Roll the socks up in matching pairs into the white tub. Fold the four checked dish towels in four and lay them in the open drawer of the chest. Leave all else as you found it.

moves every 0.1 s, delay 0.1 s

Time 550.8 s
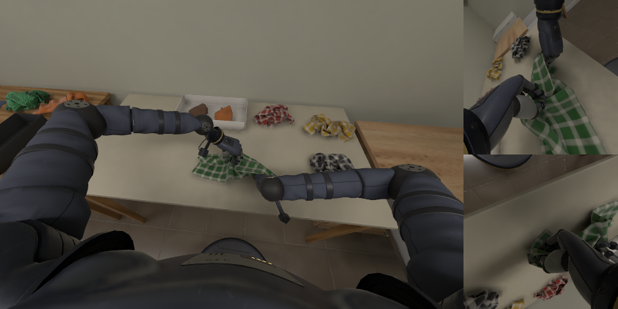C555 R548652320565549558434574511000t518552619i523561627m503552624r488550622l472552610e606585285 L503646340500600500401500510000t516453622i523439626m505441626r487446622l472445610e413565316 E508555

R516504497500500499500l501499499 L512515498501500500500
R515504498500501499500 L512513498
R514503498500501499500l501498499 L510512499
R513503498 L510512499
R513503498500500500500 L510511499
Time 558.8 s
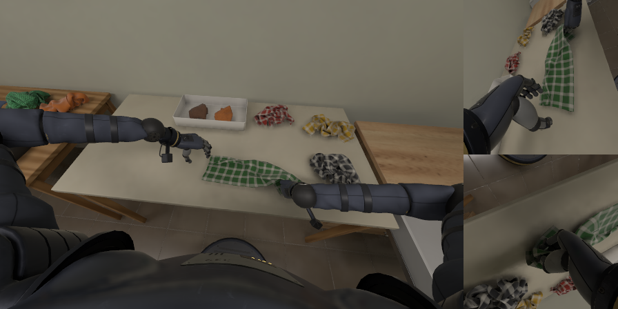C555 R574657316567547557437577510000t518552619i523561627m503552624r488550622l473551609e623578271 L465634337501600500409501458059t514490624i521416625m504416625r487415622l472413610e381549293 E508555

R503500499 L466491504500489500500e480506469
R502500499 L468491503500490500500
R502500500 L470492503500490500500
R503500500 L472493503500490500500
L475493504500491500500
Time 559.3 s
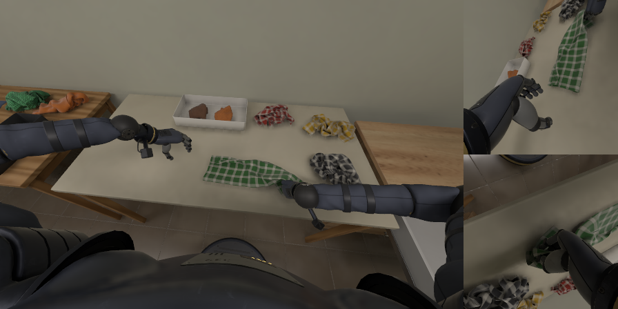C555 R575657316567547557437577510000t518552619i523561627m503552624r488550622l473551609e624577270 L447629339501600500420501440059t514490624i521416625m504416625r487415622l472413610e372551277 E508555

R502500500 L476493503500492501500
L477494503500493501500
R501500499 L479494503500493500500
L480494502500493500500
R501500500 L482495502500494500500
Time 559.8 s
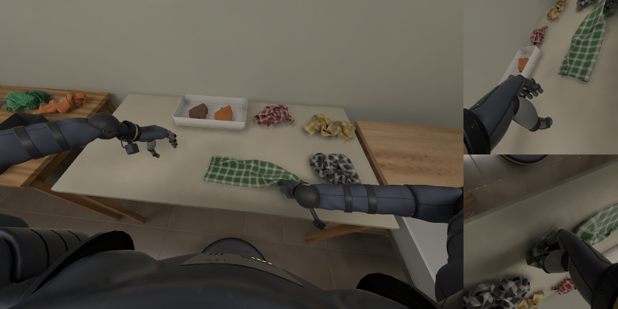C555 R576657316567547557437577510000t518552619i523561627m503552624r488550622l473551609e625577269 L433625341500600501431501428059t514490624i521416625m504416625r487415622l472413610e367551265 E508555

L489497501
L496499500499499500500
R500500500
hold
R500499500
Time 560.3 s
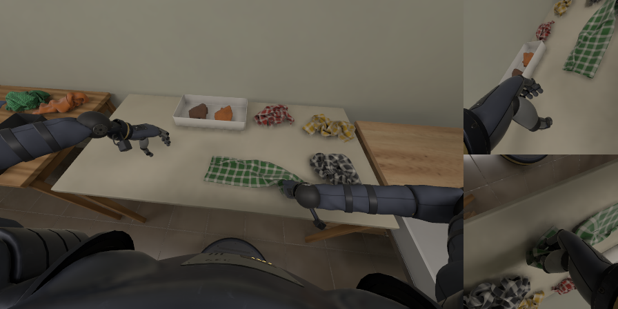C555 R576657316567547557437577510000t518552619i523561627m503552624r488550622l473551609e625577269 L429624341500600500434500425059t514490624i521416625m504416625r487415622l472413610e367552263 E508555

R500495502
R500490505501500501500
R500487508501500503500
R499485509500500503500
R499484509500500503500
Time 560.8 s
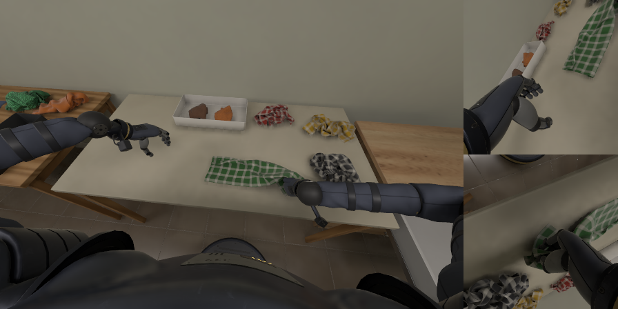C555 R576653318566548558436576510000t518552619i523561627m503552624r488550622l473551609e626574269 L429624341500600500434500425059t514490624i521416625m504416625r487415622l472413610e367552263 E508555

R499483510501500503500
R499480512501500503500
R498479513501500504500
R498478514501500504500
R498478514500500503500
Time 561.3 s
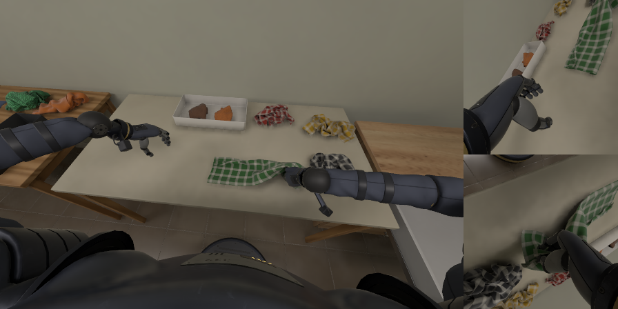C555 R575643324563552558431572511000t518552619i523561627m503552624r488550622l473551609e628569268 L429624341500600500434500425059t514490624i521416625m504416625r487415622l472413610e367552263 E508555

R497478515500500502500e500486506
R496478516500500502500e499486507
R496479515500500503500e499488505
R496480514501501503500
R497481513501501502500
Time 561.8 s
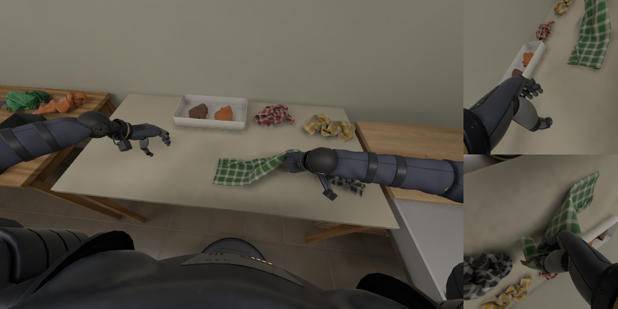C555 R573632332560555558427568511000t518552619i523561627m503552624r488550622l473551609e628562270 L429624341500600500434500425059t514490624i521416625m504416625r487415622l472413610e367552263 E508555

R497483512500500502500
R496485511
R496487510500500502500
R497488509
R498489508501500501500
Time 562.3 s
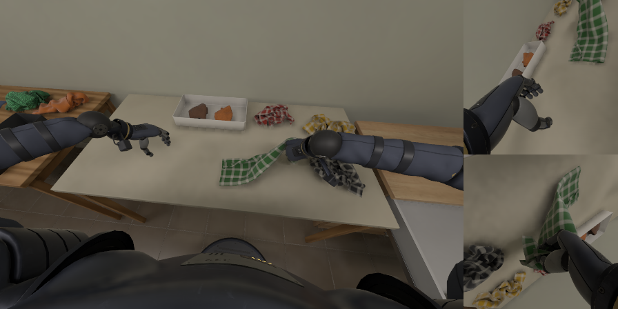C555 R571623339558557558425565512000t518552619i523561627m503552624r488550622l473551609e627558273 L429624341500600500434500425059t514490624i521416625m504416625r487415622l472413610e367552263 E508555

R498493505
hold
hold
hold
hold
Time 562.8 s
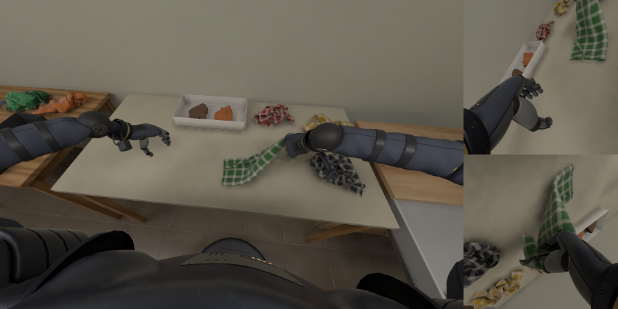C555 R570620341558557559425565512000t518552619i523561627m503552624r488550622l473551609e626557274 L429624341500600500434500425059t514490624i521416625m504416625r487415622l472413610e367552263 E508555

hold
hold
hold
hold
hold
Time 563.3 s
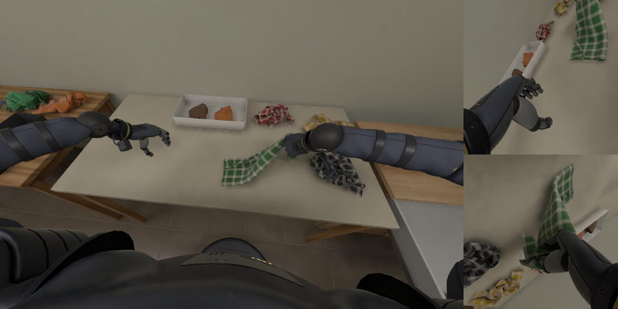C555 R570620341558557559425565512000t518552619i523561627m503552624r488550622l473551609e626557274 L429624341500600500434500425059t514490624i521416625m504416625r487415622l472413610e367552263 E508555

hold
hold
R502504499499500498500
R503509499499500496500
R503511498500500495500
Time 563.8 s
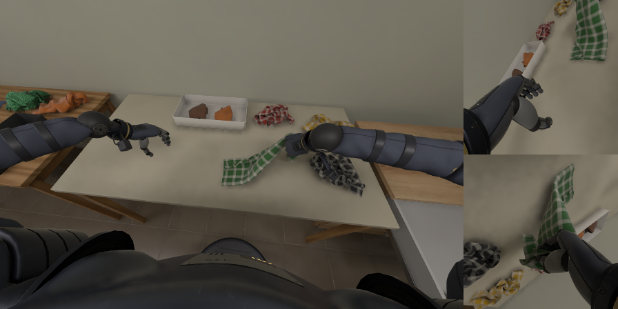C555 R571621341559556558425565512000t518552619i523561627m503552624r488550622l473551609e626557274 L429624341500600500434500425059t514490624i521416625m504416625r487415622l472413610e367552263 E508555

R504511498500500495500
R504512497499500495500
R505513496499500494500
R505513496499500493500
R505513495499500493500
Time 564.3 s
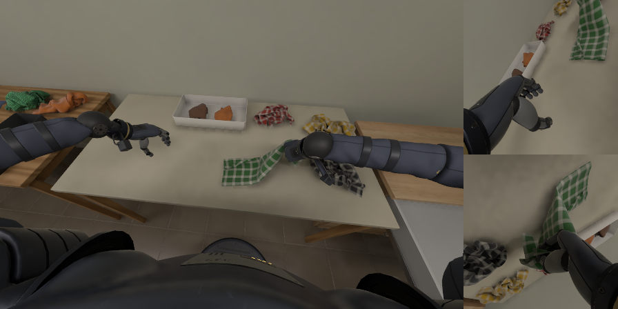C555 R573627339564551558432573511000t518552619i523561627m503552624r488550622l473551609e624560276 L429624341500600500434500425059t514490624i521416625m504416625r487415622l472413610e367552263 E508555

R505514494499500492500
R506515494499500492500
R507515493499500493500
R507515491499500495500e498505501
R508515489499500496500e501504498
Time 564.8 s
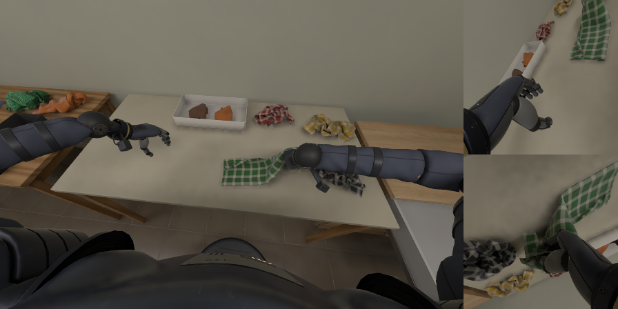C555 R577634336570543557443582509000t518552619i523561627m503552624r488550622l473551609e622564279 L429624341500600500434500425059t514490624i521416625m504416625r487415622l472413610e367552263 E508555

R508515488500500496500e501506497
R509516486500500496500e502506496
R509515485499500496500e503506495
R508513484499500496500
R507513484500500496500
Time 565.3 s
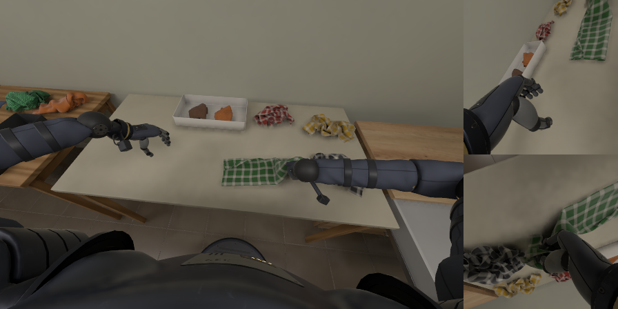C555 R582643329574537556450586508000t518552619i523561627m503552624r488550622l473550609e622568276 L429624341500600500434500425059t514490624i521416625m504416625r487415622l472413610e367551263 E508555

R507512484500500496500 L500500500
R506510485
R505509485499500498500
R505509485
R505508485500500498500
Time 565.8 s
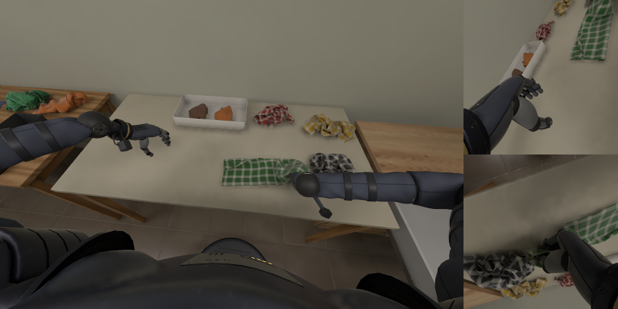C555 R585649321575534556454589508000t518552619i523561627m503552624r488550622l473550609e623571274 L429624342500600500434500425059t514490624i521416625m504416625r487415622l472413610e367552263 E508555

R504507486
R503506487500500499500
R503505488500500499500
R503504489
R503505489499500499500
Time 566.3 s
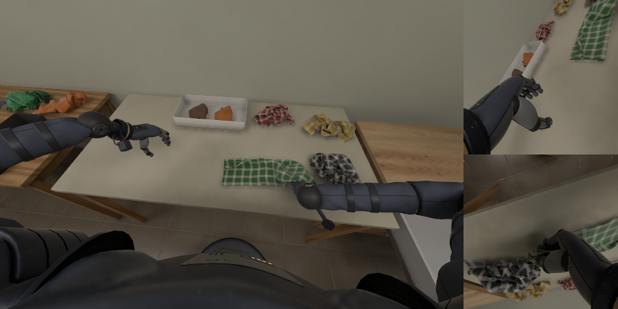C555 R587652314576532556456590508000t518552619i523561627m503552624r488550622l473550609e625573271 L429624342500600500434500425059t514490624i521416625m504416625r487415622l472413610e367552263 E508555

R503504489
R502503490500500499500
R501502494
hold
hold
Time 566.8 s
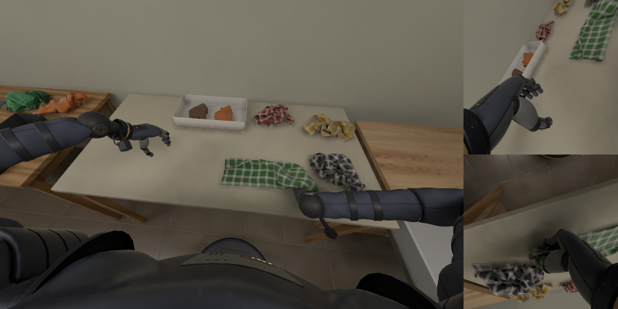C555 R588654309576531556458590508000t518552619i523561627m503552624r488550622l473550609e626575269 L429624342500600500434500425059t514490624i521416625m504416625r487415622l472413610e367552263 E508555

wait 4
Rt502522487i497474489
R501499500t500510495i497481493m501498498r500503500l499504500
R502498499t498490503i498495497m501506501r500508500l499509501
R502498499t498483505i499497498
R502499500t497473505i500505498m501515501r500509499l500514500
R502499500t498480504i500502499m501509501r500505500l500506500
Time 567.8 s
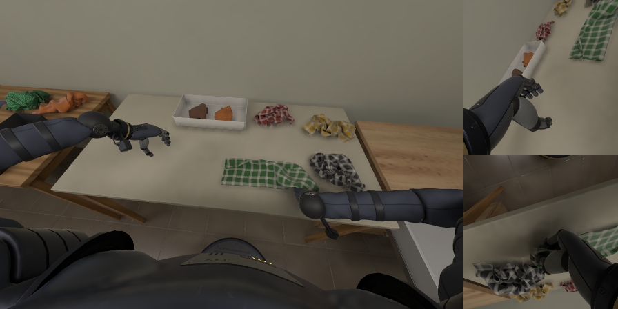C555 R589654309577531556458590508000t517545621i521560626m504556624r488556622l472558609e626574268 L429624342500600500434500425059t514490624i521416625m504416625r487415622l472413610e367552263 E508555

Rt499485501i500510500m500511501r500512500l500508500
R501499500t500494500m500505501l500507500
Rt500498499r500507500
hold
hold
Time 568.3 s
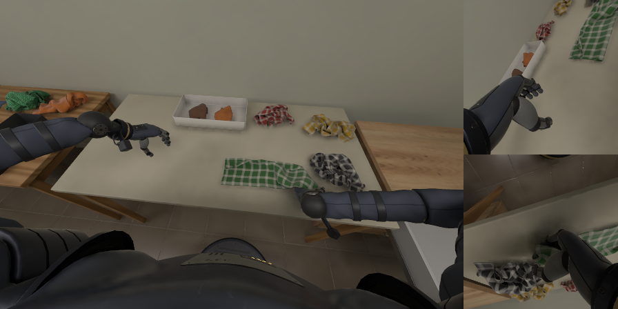C555 R590653309577531556458590507031t515524624i521570625m504569626r488570622l472571609e627574268 L429624342500600500434500425059t514490624i521416625m504416625r487415622l472413610e367552263 E508555

hold
hold
R498498492
R496497484e501500499
R496497481
R496497483
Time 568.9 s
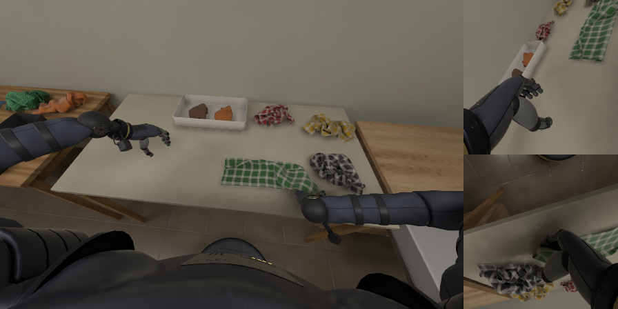C555 R588652304576531556458590507031t515524624i521570625m504569626r488570622l472572609e627574267 L429624341500600500434500425059t514490624i521416625m504416625r487415622l472413610e367551263 E508555

R497498484
R498497487
R498496491500502501500
R499496496500505504500
R499496498500508506500
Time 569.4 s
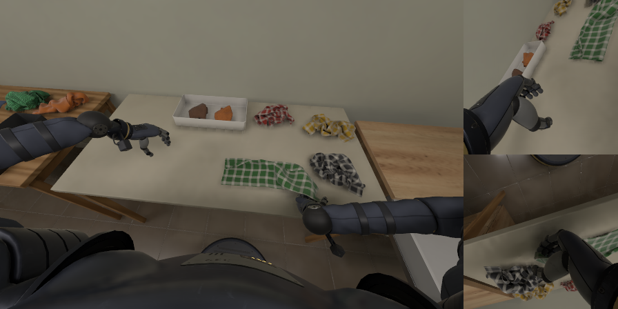C555 R587650298577533554456589509031t515524624i521570625m504570626r488570622l472572609e628575265 L429624342500600500434500425059t514490624i521416625m504416625r487415622l472413610e367552263 E508555

R499496499500509507500
R500495500500510508500
R500495500500511509500
R500495500501511510500
R500494500501512510500
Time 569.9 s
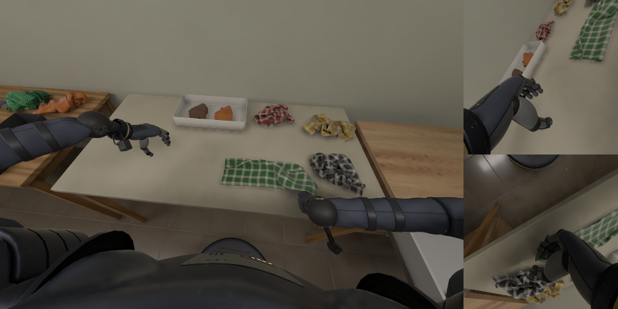C555 R587649297580544540446582517031t515524624i521570625m504570626r488570622l472572609e630573262 L429624342500600500434500425059t514490624i521416625m504416625r487415622l472413610e367552263 E508555

R500494500500512510500
R500494500500512510500
R500494500500513511500
R501494500500514512500
R501494501500514512500
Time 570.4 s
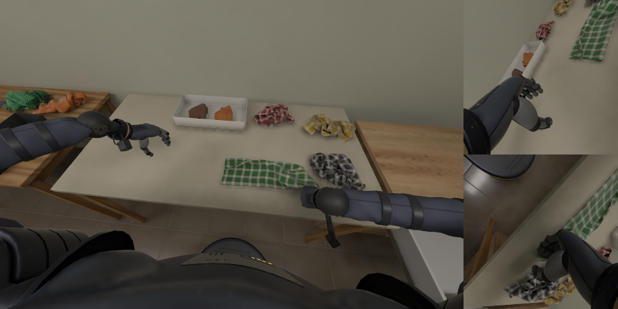C555 R587646296577560522436570532031t515524624i521570625m504570626r488570622l472572609e633569256 L429624341500600500434500425059t514490624i521416625m504416625r487415622l472413610e367551263 E508555

R501494501500514512500
R501494501500514512500
R502494501500515512500
R502494501500515512500e506489486
R502493501500515512500
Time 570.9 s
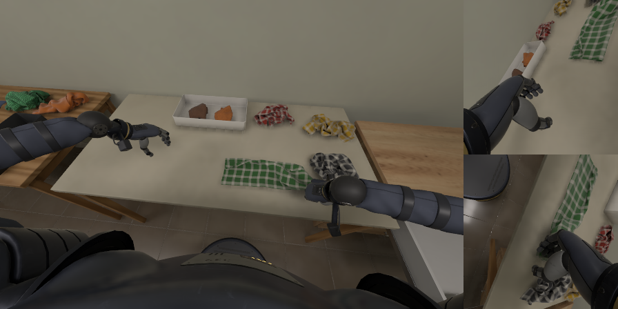C555 R587643296565576502433555550031t515524624i521570625m504570626r488570622l472572609e637565249 L429624342500600500434500425059t514490624i521416625m504416625r487415622l472413610e367552263 E508555

R502493501500515512500
R502494501501514512500r500501500l500501500
R501495500503514511500
R502495500505515510500t500498500i500501500m500502499r500502500l500502500
R502494500507515509500
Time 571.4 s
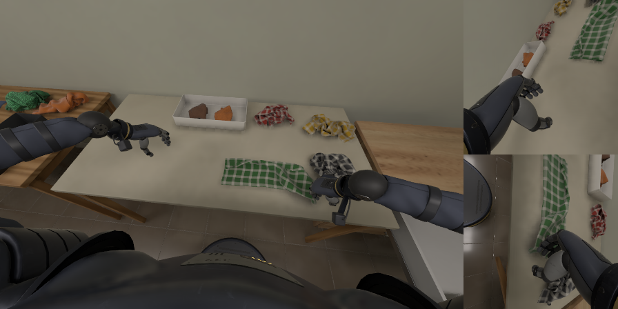C555 R587641296545589489439540569031t515524624i521570625m504570626r488571622l473573609e639560240 L429624342500600500434500425059t514490624i521416625m504416625r487415622l472413610e367552263 E508555

R502494501507514508500i500502501m500502500r500502500l500502500
R501495501507513508500t500499500i500502500
R501496501507513507500t500498500i500502500m500502500r500502500l500502500
R502496501506513507500r500501500
R502495501506513507500t501498500i500502500m500502500r500501500
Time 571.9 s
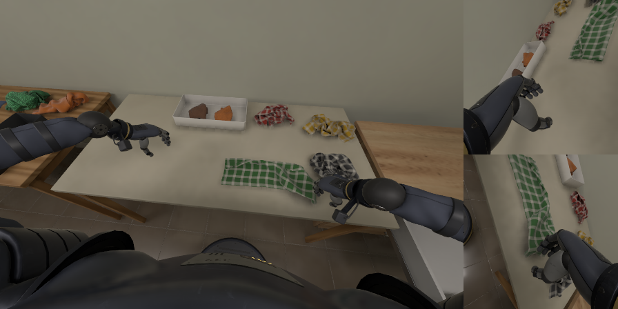C555 R587638296527596491457520588037t514521624i521573625m504573625r487573622l473575609e641557229 L429624342500600500434500425059t514490624i521416625m504416625r487415622l472413610e367552263 E508555

R501495501506512507500i500501500r500501500l500501500
R501496501506511506500t500498500i500501500m500501500l500501500
R501497501506511506500i500501500r500501500l500501500
R501497502505510506500m500501500r500501500l500502500
R501497502505509505500i500501500r500501500l500501500
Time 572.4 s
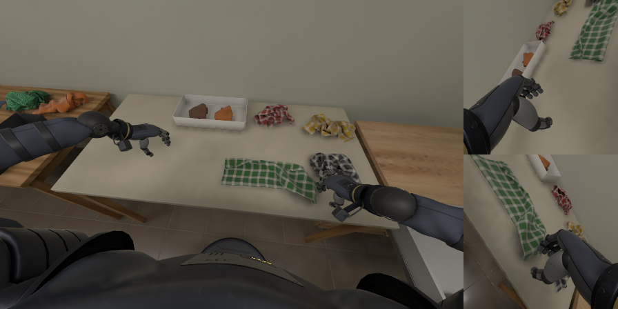C555 R587636297515599497474507596040t515519624i521574625m504574625r487575622l473577609e641555224 L429624342500600500434500425059t514490624i521416625m504416625r487415622l472413610e367552263 E508555

R502497501505509505500t500499500i500501500m500502500r500502500l500501500
R501497501504509505500i500501500m500501500l500501500
R501497501504509505500t500498500i500501500m500501500
R501497501504508504500i500501500
R501498501504508504500i500501500m500501500r500501500l500501500
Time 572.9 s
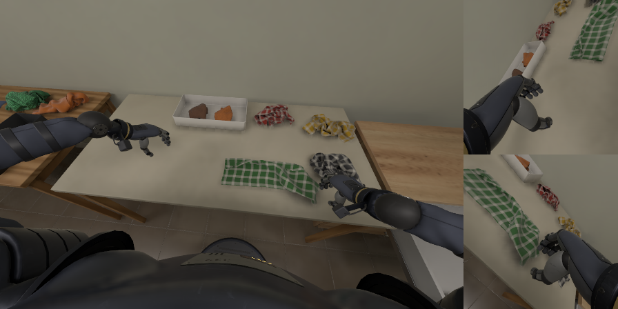C555 R588634298506600504490497599043t515518624i521576625m504576625r487576622l473578609e641554221 L429624342500600500434500425059t514490624i521416625m504416625r487415622l472413610e367552263 E508555

R501498502504508504500i500501500
R501498502503507504500
R500498501502504502500
hold
R500500500
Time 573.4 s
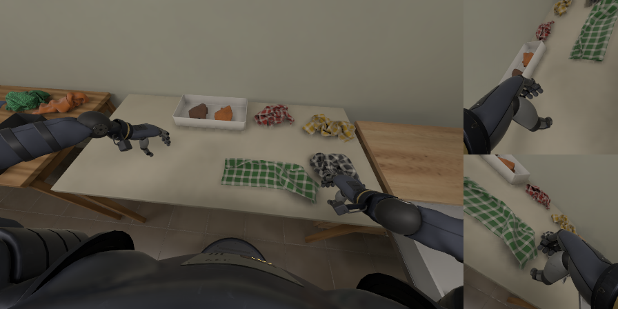C555 R588633299501600509501491600045t515517624i521577625m504577625r487577622l473579609e641554220 L429624342500600500434500425059t514490624i521416625m504416625r487415622l472413610e367552263 E508555

hold
L501500500
R500500500500501500500 L507501498501498500500
R499500501501502500500 L514501496501497500500t501500500i500501500m500501500r500501500l501501500
R499501501501502500500 L517502496501496500500
R499501501501502500500 L518502496501496500500t500499500l500501500
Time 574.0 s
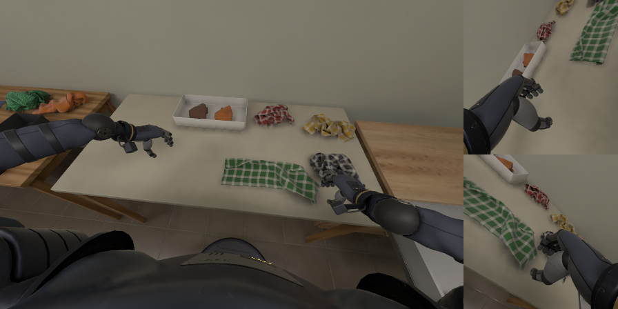C555 R587633300501600510503490599045t515517624i521577625m504577625r487577622l473579609e641554220 L433624341500600501436501423059t515490624i521416625m504416625r487416622l472414610e367552264 E508555

R500501502501503500500 L518503495501496500500t500499500m500501500
R499501502501503500500 L519504495501496499500r500501500l500501500
R499501502502503500500 L520505494500495499500t500495500i500503500m500502500
R499501501502503500500 L522505494500495500500t500499500i500501500m500501500r500502500l500501500e506499518
R499502502501503500500 L523506494501494500500t500494500i500503500m500502500e508499519
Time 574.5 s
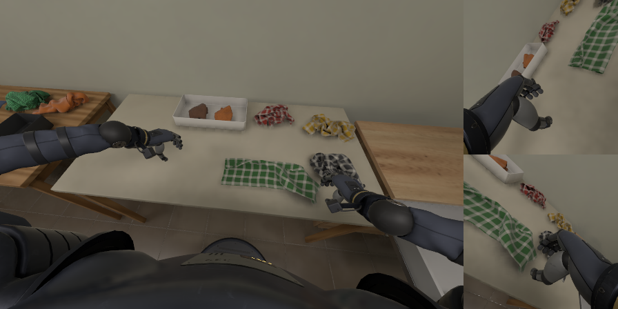C555 R587634301502599512509488599045t515517624i521577625m504577625r487577622l473579609e641556223 L444627338501600502444502417054t515487624i521419625m504418625r487417622l473415610e370552271 E508555

R499503502501503500500 L525506494502494499500t500499500i500501500m500501500r500502500l500502500
R499504502502504500500 L526508493501494499500t499500500m500501500
R499504502502504500500 L526509493501494499500t500501500r500502500
R499504503502504500500 L527510493501493499500i500501500m500501500
R499505503502504499500 L528511492501492499500i500501500r500502500l500501500
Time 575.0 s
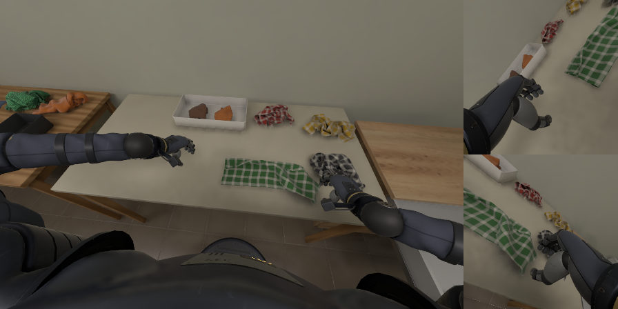C555 R587636302502599515516485597045t515517624i521577625m504577625r487577622l473579609e641558226 L458631334502600505454505411052t515486624i521420625m504419625r487420622l473417610e375555284 E508555

R499506503502504499500 L529512492502492499500t500495500i500503500m500502500
R499506503502504500500 L529513493502493500500t500498500m500503500r500502500e523516530
R499506503502505500500 L528513492501493500500t500492499i500504499l500502499e526517529
R499507503502505500500 L528513492501493499500t500499500i500501500m500502500l500501499e528518527
R498508502502504500500 L527514493501493499500t500501500r500501500l500502500
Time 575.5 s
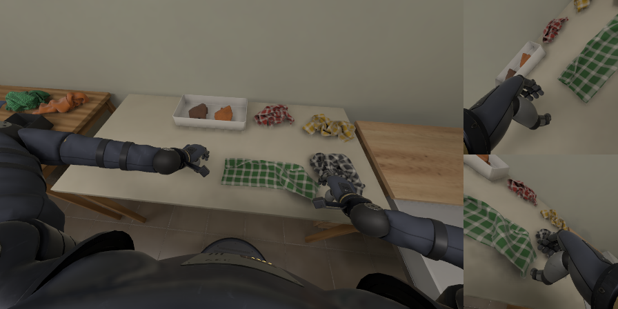C555 R586640304504598519524481595045t515517624i521577625m504577625r487577622l473579609e640563231 L474638330502600508467508406042t515480624i521424625m504422625r487422622l473420609e388564299 E508555

R499508502502504499500e498508511 L526514493501493500500t500501501r500501500l500501500
R499509503504505498500e497510515 L526514492501492500500t500501500i500501500m500501500
R499510504506505498500 L527515492502492500500i500501500r500501500l500501500
R499512503506505498500 L527515493501493500500i500501500m500501500
R499513502506505498500 L525515493501494500500t500499500r500501500l500501500
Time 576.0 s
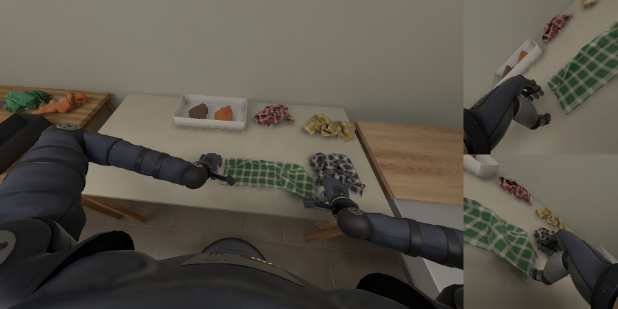C555 R585644305508596525531474591045t515517624i521577625m504577625r487577622l473579609e639567237 L487645327501600510479510403044t515482624i521424625m504423625r487423622l473421609e402574308 E508555

R498514501505505498500 L521516493501494500500i500501500m500501500e529519508
R498514501505504498500 L517516495501494499500r500501500l500501500
R499514501505504498500 L511515497501495499500m500501500
R499514500504503498500t500499500i500501500m500501500l500501500 L506515498501496500500
R499515500504502498500 L503515498502497500500
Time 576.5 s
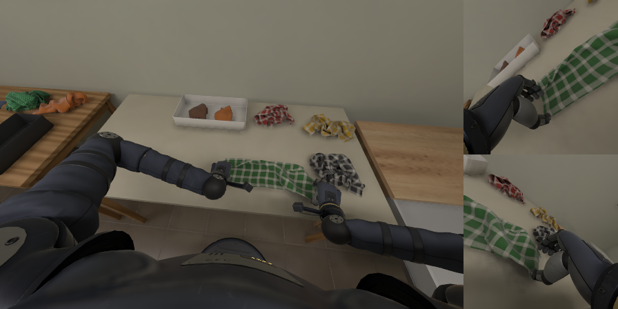C555 R585652307514593533537464585045t515517624i521577625m504577625r487577622l473579609e635576242 L496654324501599511490511401042t515481624i521425625m504425625r487424622l473422609e416585311 E508555

R499515500503501499500r500501500 L501516499503499500500
R499516499503500499500 L499517499504500500500
R500516499503500499500 L499516499504500500500e504508498
R500511499 L500510499
hold
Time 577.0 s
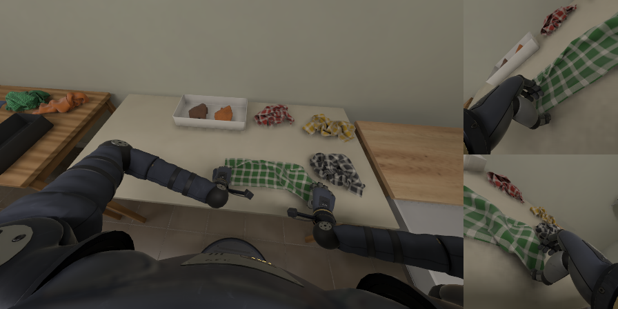C555 R585660307517591539537458583046t515516624i521577625m504578625r487578622l473580609e632583245 L497662324501599517491517402041t515481624i521425625m504425625r487424622l472422609e420591309 E508555

hold
R500501501497500501500t500500501i500499500m500499500r500499500l500499500 Li500501500r500501500
R501502502494500502500t501504500i500498500r500494500l500494500 Lt501500500i501500500l500501500
R501502502494500502500t501512498i500494499m500497499e502492504 Lt501495500i500502500m500502500
R501502502494500502500t502520496i500490499m500494499r500495500 L500501501500500499500t501491498i500504499m500503499r500501500
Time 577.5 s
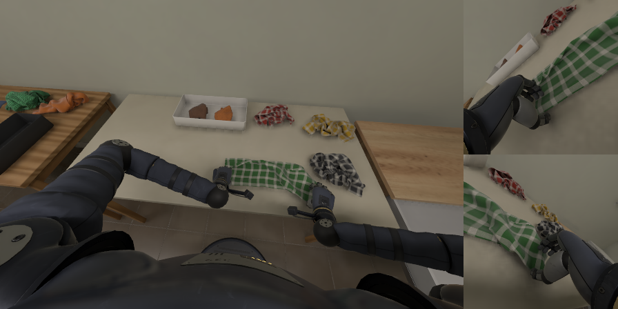C555 R585660307515593534538463585043t515519624i521576625m504577625r487575622l473577609e633583245 L497662324501599517491517402041t515481624i521425625m504425625r487425622l472423609e420591309 E508555

R500502502494500503500t502521495i500488498m500493498r500497500l499497500 Lt501485497i499507499m500504499l500501500
R500501502494500503500t501513497m500494499r500496500l499496500 Lt500501500i500499500m500501500r500501500l500501500
R501501501494500503500t500502501i500496500m500496500r500494500l500494500 Lt500507502i500498501r500501500l500501500
R501501501493500502500t499496502i500500501 L500500499499500500500t500509502i500498501r500501500l500501500
R501501501493500502500t499492503i500503501m500500501r500499500l500499500 Lr500501500l500501500
